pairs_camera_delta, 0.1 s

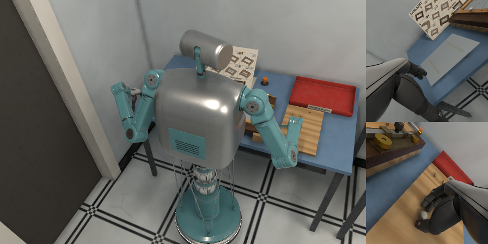R 632 67 1757, 10 69 71, 42 -68 60, 29, tips 15 25 124, 24 69 126, 6 68 125. L -273 -113 1826, 9 69 72, -42 68 -60, 96, tips 15 12 123, 21 -106 124, 4 -106 125. Base. Camera 1401, -9 -69 -72

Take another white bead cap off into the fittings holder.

R: position x=-1 y=-8 z=-8 rotation rx=+0.0 ry=-0.2 rz=-0.2 grip=-1 thumb thumb_x=+0 thumb_y=+0 thumb_z=+0 index index_x=+0 index_y=+0 index_z=+0 middle middle_x=+0 middle_y=+0 middle_z=+0 | base forward=+0 left=+0 turn_left=+0.0
